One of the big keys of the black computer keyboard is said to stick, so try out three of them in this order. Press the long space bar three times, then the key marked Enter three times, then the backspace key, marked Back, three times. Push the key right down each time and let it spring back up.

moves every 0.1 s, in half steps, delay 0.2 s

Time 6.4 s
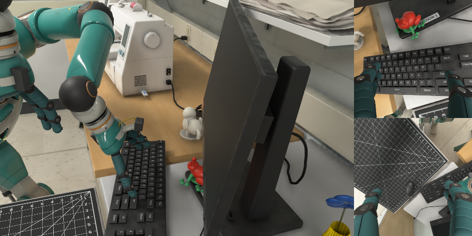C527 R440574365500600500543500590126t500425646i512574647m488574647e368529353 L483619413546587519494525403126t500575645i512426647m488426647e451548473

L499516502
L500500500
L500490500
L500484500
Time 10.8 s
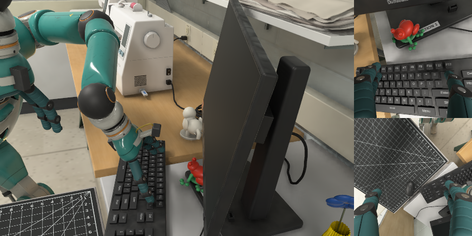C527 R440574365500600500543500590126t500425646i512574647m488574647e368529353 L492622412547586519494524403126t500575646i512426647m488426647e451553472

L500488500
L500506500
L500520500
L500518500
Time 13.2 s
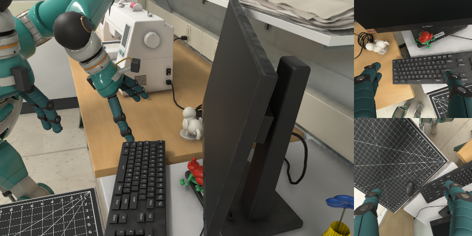C527 R441574365500600500543500590126t500425646i512574647m488574647e368529353 L481591425547586519494524403126t500575646i512426647m488426647e452529488

hold
hold
hold
hold
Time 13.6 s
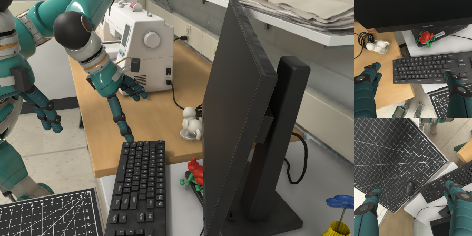C527 R440574365500600500543500590126t500425646i512574647m488574647e368529353 L481591425547586519494525403126t500575646i512426647m488426647e452529487

hold
hold
hold
hold
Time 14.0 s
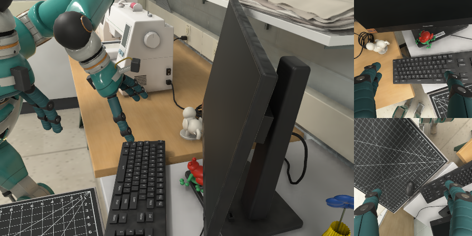C527 R441574365500600500543500590126t500425646i512574647m488574647e368529353 L481591425547586519494525403126t500575646i512426647m488426647e452529487

done
